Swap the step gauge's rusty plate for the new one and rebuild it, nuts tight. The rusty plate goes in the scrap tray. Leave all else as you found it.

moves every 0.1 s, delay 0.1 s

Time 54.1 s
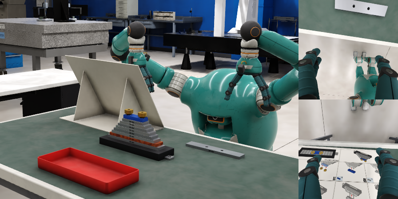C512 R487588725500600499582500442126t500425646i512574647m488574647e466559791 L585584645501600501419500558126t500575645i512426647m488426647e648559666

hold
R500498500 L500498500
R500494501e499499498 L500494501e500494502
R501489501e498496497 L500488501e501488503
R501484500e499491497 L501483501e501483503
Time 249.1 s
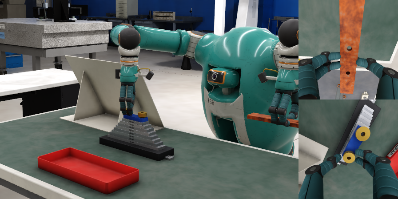C512 R483588630500600500482500402032t500475646i512524646m488524647e476534705 L588578542500600500565499576029t500524629i512478631m488478631e654524578

Rt500505500m500495500
R500500500500501500500t500501500i500499500m500499500
R500500500500503500500t500509497i500494498m500493498
R500500501500513500500t500518493i500487495m500486495
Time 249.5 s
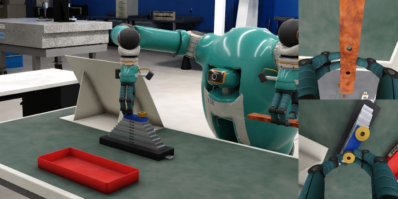C512 R483588630500600500480500402023t500480645i512520646m488520647e476534704 L588578542500600500565500576029t500524629i512478631m488478631e654524578

R501499500500525500500t500523490i500483494m500482494
R501499500500540500500t500520491i500485495m500485494e501494500
R501499499500553500500t500518492i500487496m500486495
R501499499500558501500t500516493i500489496m500488496
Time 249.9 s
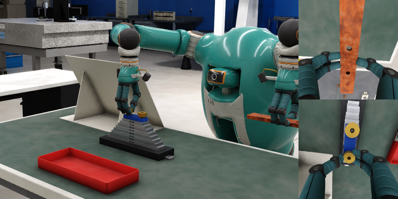C512 R483588630500600501438500422016t500483645i512516646m488517646e476533704 L588578542500600500565499576029t500524629i512478631m488478631e654524578

R501499499500559501500t500514495i500490497m500490497
R500499500500560500500t500512495i500492497m500491497
R500499500500560500500t500511496i500492498m500491497
R500500500500560501500t500509497i500493498m500492498e502492500
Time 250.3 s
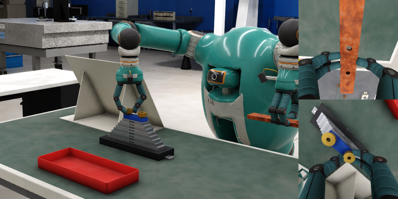C512 R483588630500600500400500499017t500483645i512517646m488517646e477531704 L588578542500600500565500576029t500524629i512478631m488478631e654524578

R500500500500560501500t500508497i500494498m500493498
R499499500500560500500t500507497m500494498
R499500500500560500500t500506498i500495499m500495498
R500500500500559501500t500506498i500496499
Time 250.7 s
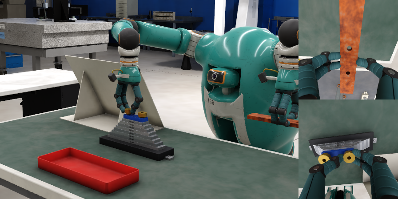C512 R483588629500600500438500578018t500482645i512517646m488517646e477528704 L588578542500600500565499576029t500524629i512478631m488478631e654524578

R500500500500559501500
R499500501500560500500t500506498m500496499e502492500
R499500501500560500500
R500500501500560500500
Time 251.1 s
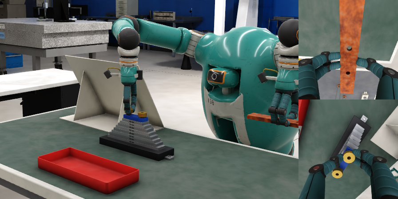C512 R483588629500600500522500598018t500482645i512517646m488518646e478526704 L588578542500600500565499576029t500524629i512478631m488478631e654524578

R500499501500560500500
R500500501500560501500
R500500501500559501500
R500499501500559500500e503490501
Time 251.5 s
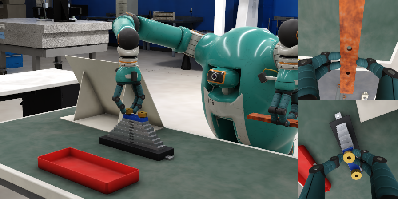C512 R482588630500600500590500543018t500482645i512517646m488518646e479523704 L588578542500600500565499576029t500524629i512478631m488478631e654524578

R500500501500560500500t500505498i500497499
R500500501500560500500
R501499501500560500500
R501499501500560500500t500506498i500496499
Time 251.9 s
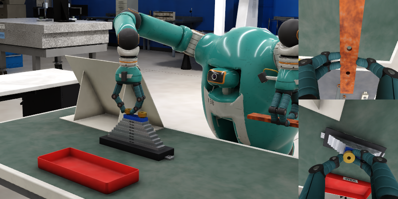C512 R482588630500600500590500457019t500482645i512517646m488518646e480520704 L588578542500600500565500576029t500524629i512478631m488478631e654524578

R501500501500555501500
R500500501500535501500m500495498
R500499500i500497499m500496499
Rt500504499m500497499
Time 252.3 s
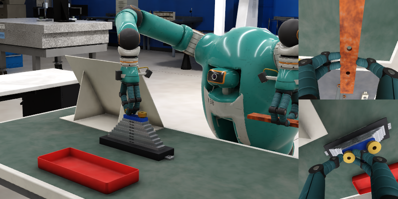C512 R483588630499600500546500411018t500482645i512517646m488517646e481517704 L588578542500600500565500576029t500524629i512478631m488478631e654524578

hold
Rt500503499i500498499m500498499
Rt500501500i500499500m500499500
R500500501500497500500t500499500i500501500m500501500
R500500501500487499500t500498500i500502500m500502500
R499500500500475499500t500497500i500504500m500504500e499502501
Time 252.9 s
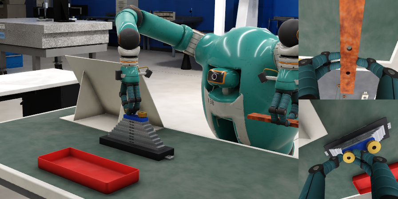C512 R483588630499600500548500412020t500481646i512518646m488518647e481517704 L588578542500600500565500576029t500524629i512478631m488478631e654524578

R499500500500459500500t500496500i500505500m500504500
R500500500500447500500t500496500i500505500m500505500
R500500500500442500500t500497500
R500500500500441500500m500502500
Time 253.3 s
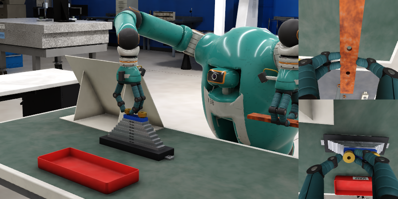C512 R482588630500600500588500452029t500476646i512523646m488522647e480519704 L588578542500600500565500576029t500524629i512478631m488478631e654524578

R500500499500440500500t500499500
R500500499500440500500
R501500499500440499500
R501500500500441499500e499504500
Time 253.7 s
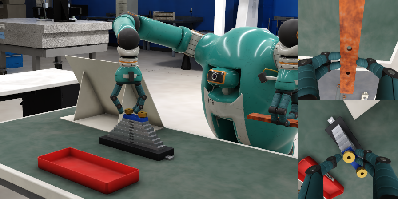C512 R482588630500600500592500539033t500475646i512524646m488524647e479523704 L588578542500600500565499576029t500524629i512478631m488478631e654524578

R501500500500441500500
R501499500500440500500
R501501500500440500500
R500500500499440499500
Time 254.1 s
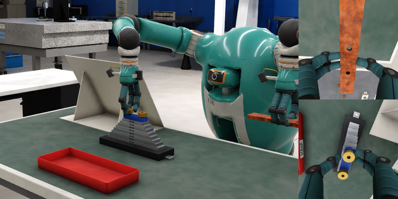C512 R483588629500600501527499596033t500475646i512524646m488524647e478525704 L588578542500600500565500576029t500524629i512478631m488478631e654524578

R501500501500440499500
R501500501500441500500
R501500501500441500500
R500500501500440500500
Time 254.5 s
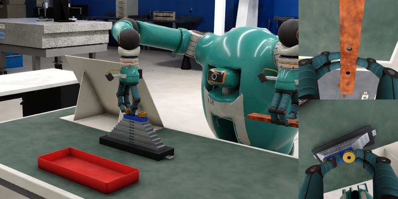C512 R483588629500600500442500581033t500475646i512524646m488524647e477529704 L588578542500600500565499576029t500524629i512478631m488478631e654524578

R500500501500440499500e499502501
R500500501500440499500
R500499501500441500500
R500499501499441500500
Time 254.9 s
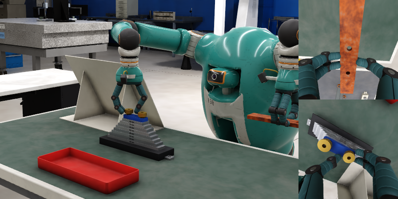C512 R483588630500600501400500505033t500475646i512524646m488524647e477530704 L588578542500600500565499576029t500524629i512478631m488478631e654524578

R500500501500441499500
R500500501500440499500
R500500501500440500500
R499500501500445500500
